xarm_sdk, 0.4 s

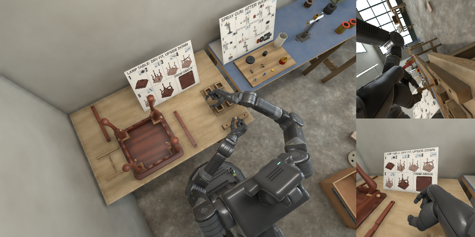R 533 -123 134, 10 70 -71, 99 -3 10, 20, tips 15 22 124, 15 71 125, 6 43 74, -10 40 66, -21 39 60. L 371 -211 104, 85 -43 -31, 45 89 0, 4, tips 15 -32 124, 16 -58 125, 7 -44 65, -10 -41 58, -21 -40 53. Base. Camera 239 257 1181, 27 -16 -95, -50 -87 0
right.set_servo_cartesian([532.7, -122.7, 134.3, 171.6, -44.2, 94.1])
right.set_gripper_position(181)
right.move_thumb(15.4, 21.8, 124.0)
right.move_index(15.4, 71.4, 125.4)
right.move_middle(6.3, 43.0, 74.1)
right.move_ring(-10.2, 40.0, 65.9)
right.move_little(-21.2, 38.8, 59.5)
left.set_servo_cartesian([371.0, -210.5, 104.1, -179.8, 71.9, 153.4])
left.set_gripper_position(32)
left.move_thumb(14.8, -32.3, 124.2)
left.move_index(16.4, -58.1, 125.4)
left.move_middle(6.5, -43.6, 65.1)
left.move_ring(-9.8, -40.9, 57.9)
left.move_little(-21.5, -40.4, 52.7)
base.move(0.0, 0.0, 0.0)

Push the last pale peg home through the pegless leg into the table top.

right.set_servo_cartesian([532.6, -123.1, 134.4, 171.5, -44.2, 94.2])
right.move_thumb(15.3, 22.0, 124.0)
right.move_index(14.6, 70.6, 125.3)
right.move_middle(6.5, 42.8, 73.7)
right.move_ring(-10.2, 39.9, 65.9)
right.move_little(-20.9, 38.8, 59.6)
left.set_servo_cartesian([369.4, -168.8, 116.6, -172.7, 70.2, 159.5])
left.set_gripper_position(0)
left.move_thumb(17.3, -48.5, 118.4)
left.move_index(18.8, -41.9, 119.2)
left.move_middle(6.6, -44.7, 62.9)
left.move_ring(-9.8, -42.1, 56.2)
left.move_little(-21.6, -41.6, 50.9)
